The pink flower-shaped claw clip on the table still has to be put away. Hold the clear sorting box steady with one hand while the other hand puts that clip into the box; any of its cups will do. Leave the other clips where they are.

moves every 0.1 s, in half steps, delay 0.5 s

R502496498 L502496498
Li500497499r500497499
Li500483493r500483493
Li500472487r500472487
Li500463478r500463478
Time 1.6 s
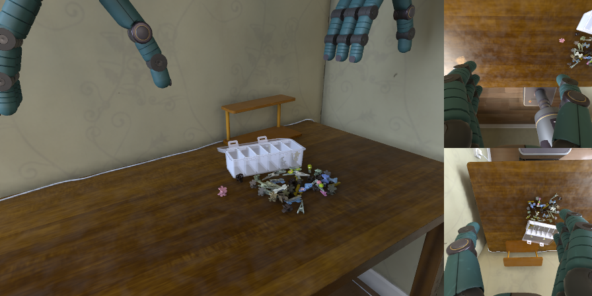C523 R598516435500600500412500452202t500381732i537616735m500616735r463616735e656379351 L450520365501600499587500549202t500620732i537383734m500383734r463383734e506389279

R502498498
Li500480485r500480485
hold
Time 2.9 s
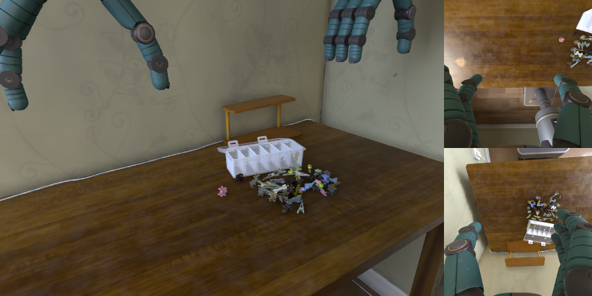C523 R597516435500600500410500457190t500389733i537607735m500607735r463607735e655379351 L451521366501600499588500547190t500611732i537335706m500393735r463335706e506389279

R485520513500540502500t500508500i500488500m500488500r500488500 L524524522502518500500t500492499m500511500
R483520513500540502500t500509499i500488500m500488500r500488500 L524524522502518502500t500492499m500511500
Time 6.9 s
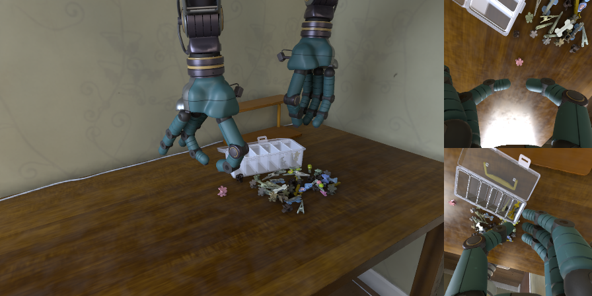C523 R563570465488599496578512561021t500474732i537523735m500523735r463523735e604430374 L495586413500600500571500430036t500534708i537336707m500470710r463336707e509435322

R498512500500520500500 L504518500502508500500
R500508498500512500500 L500512498502506500500
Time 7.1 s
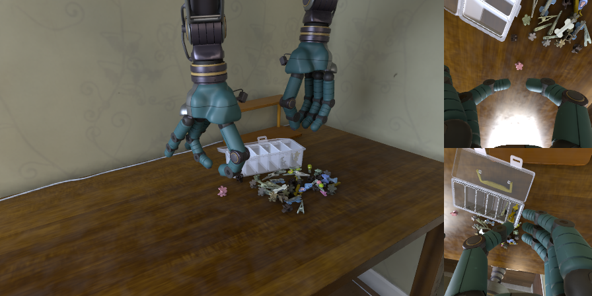C523 R562573466488599495586513549021t500474732i537523735m500523735r463523735e603434374 L497590415501600500567499426036t500534708i537336707m500470710r463336707e509439324

R502502498500506500500
L502498498
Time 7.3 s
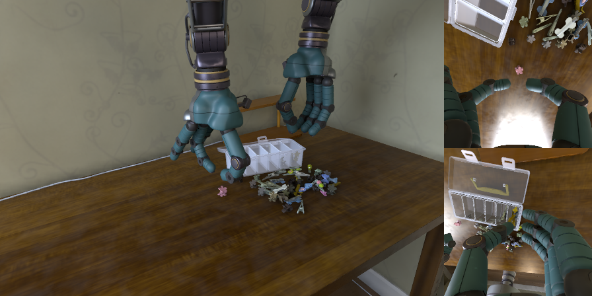C523 R562576466487599495592514537021t500474732i537523735m500523735r463523735e602437375 L498594416500600500562500422036t500534708i537336707m500470710r463336707e510441325

hold
hold
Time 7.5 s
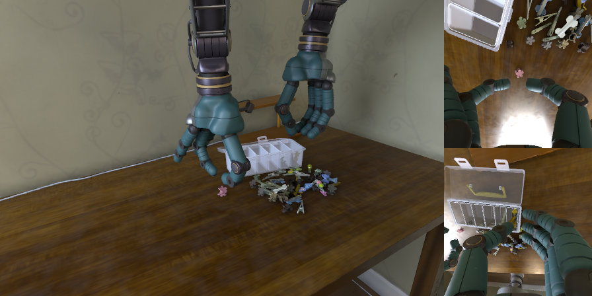C523 R561578466487599495594514531021t500474732i537523735m500523735r463523735e602438375 L498596417500600500560500420036t500534708i537336707m500470710r463336707e510443325

L500496498
hold
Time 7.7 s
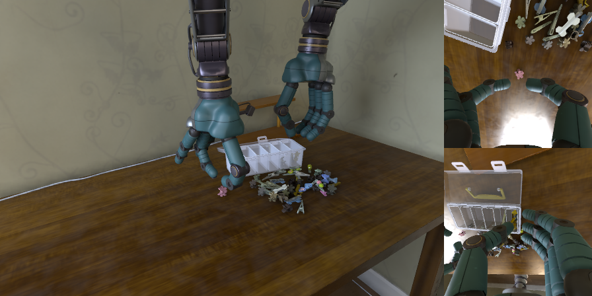C523 R561579466487599496595514527021t500474732i537523735m500523735r463523735e601439375 L498598416500600500558500419036t500534708i537336707m500470710r463336707e510444326

R500494496 L500494498
R500492494 L500492496
hold
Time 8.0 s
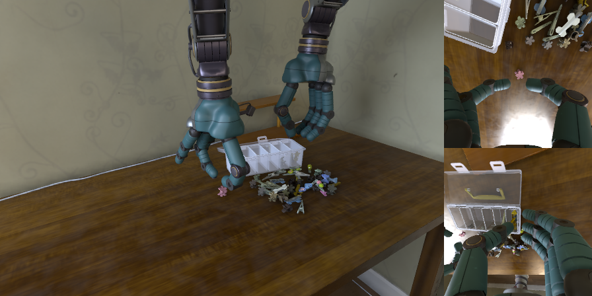C523 R561579466487599496595514527021t500474732i537523735m500523735r463523735e601439375 L498598417500600500559500419036t500534708i537336707m500470710r463336707e510444326

R502494496
R502496498
hold
L502498498
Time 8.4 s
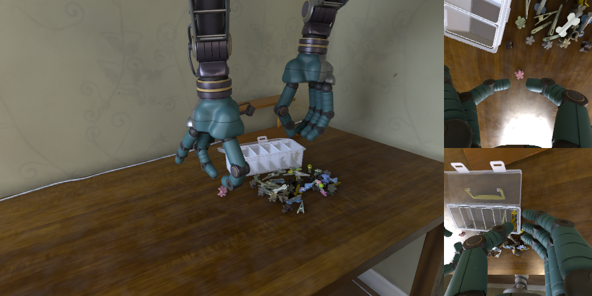C523 R561579466487599496595514527021t500474732i537523735m500523735r463523735e601438375 L498598417500600500559500419036t500534708i537336707m500470710r463336707e509444325

R500500500 L504502498
R500504502 L506506498
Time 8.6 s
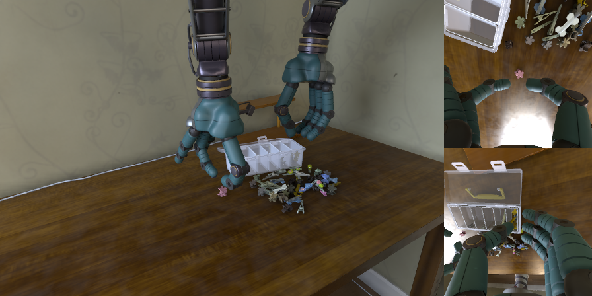C523 R561578466487599496595514527021t500474732i537523735m500523735r463523735e601438375 L498597416500600500559500419036t500534708i537336707m500470710r463336707e509443325

R500508502 L506508498
R502508502 L506508500
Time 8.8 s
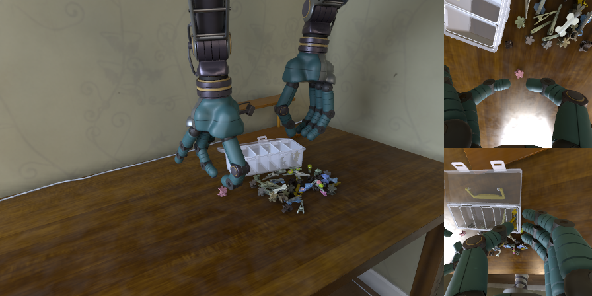C523 R561578466487599496595514527021t500474732i537523735m500523735r463523735e601438375 L498597416500600500559500419036t500534708i537336707m500470710r463336707e509443325

R502506500 L504508500
R502506500 L504506498
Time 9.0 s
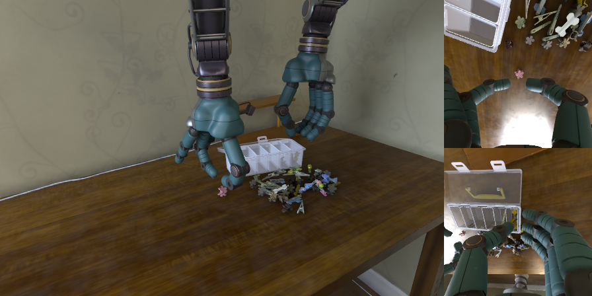C523 R561578466487599496595514527021t500474732i537523735m500523735r463523735e601438375 L498597416500600500559500419036t500534708i537336707m500470710r463336707e509443325

R500506500 L504506498
R500506500 L502506498
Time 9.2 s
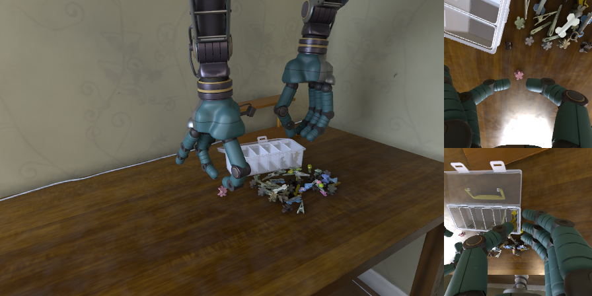C523 R561580467487599496595514527021t500474732i537523735m500523735r463523735e601440375 L499599416500600500559500419036t500534708i537336707m500470710r463336707e510444326

R500504498 L502508498
R500506498 L502508498500500500500
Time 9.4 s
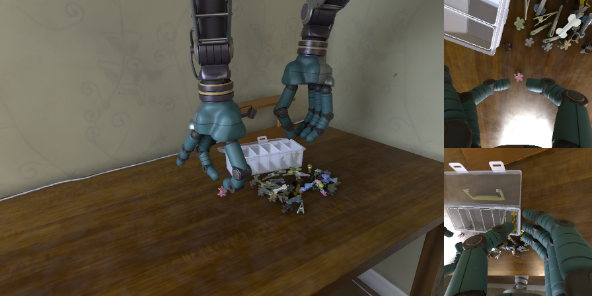C523 R561581467487599496595514527021t500474732i537523735m500523735r463523735e601441376 L499600417500600500559500419036t500534708i537336707m500470710r463336707e510445326

R500506498 L502508498
R500508498 L502510498
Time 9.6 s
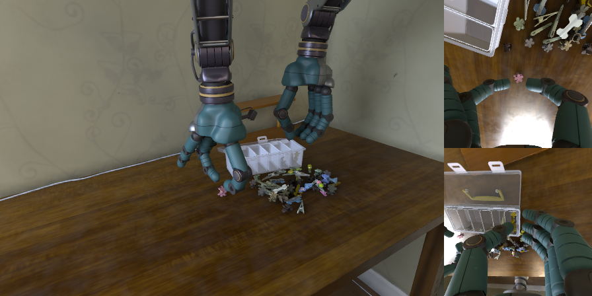C523 R561582467487599496595514527021t500474732i537523735m500523735r463523735e601441376 L500601417500600500559500419036t500534708i537336707m500470710r463336707e510446327

R500506498 L502510498
R502506498 L502508500
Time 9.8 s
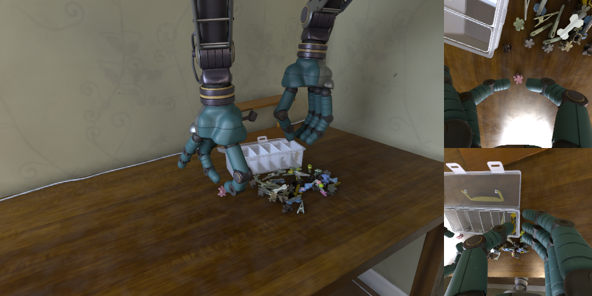C523 R561583467487599496595514527021t500474732i537523735m500523735r463523735e602442376 L500602417500600500559500419036t500534708i537336707m500470710r463336707e510447327

R502506498 L500506500
R502506498502500502500 L500506498
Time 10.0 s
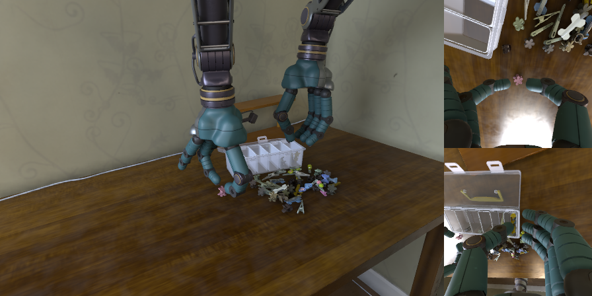C523 R561584467487599496595514527021t500474732i537523735m500523735r463523735e601443377 L500604417500600500559500419036t500534708i537336707m500470710r463336707e511448327

R500502498 L500508496
L500506498
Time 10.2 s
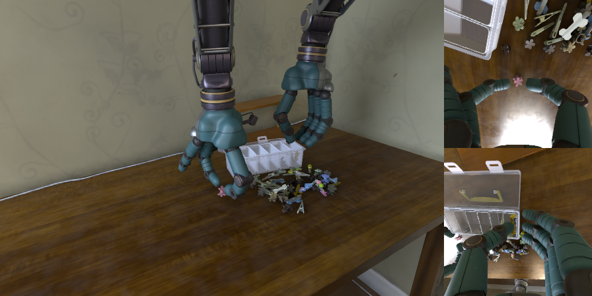C523 R561585467487599496595514527021t500474732i537523735m500523735r463523735e601444377 L500605417500600500559500419036t500534708i537336707m500470710r463336707e511449328

L502504498
L500504498
